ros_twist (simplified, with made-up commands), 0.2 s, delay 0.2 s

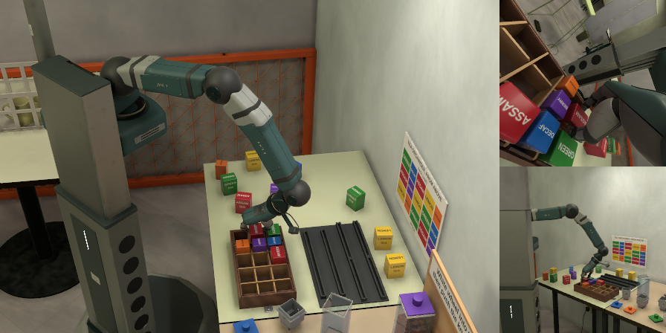R 178 -408 79, 28 27 -92, -67 74 1, 22, tips 15 21 124, 15 72 126, 7 44 67. Base. Camera -827 -1345 1356, 58 55 -60, 68 -73 -2

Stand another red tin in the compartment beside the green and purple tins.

twist: {linear: {x: 0.000, y: 0.000, z: 0.000}, angular: {x: 0.00, y: 0.00, z: 0.00}}
gripper: {position: 0.027}
thumb: {thumb_x: -0.001, thumb_y: -0.029, thumb_z: 0.000}
index: {index_x: 0.001, index_y: 0.026, index_z: -0.004}
middle: {middle_x: 0.000, middle_y: 0.000, middle_z: 0.000}
cmd_vel: {linear: {x: 0.000, y: 0.000}, angular: {z: 0.00}}
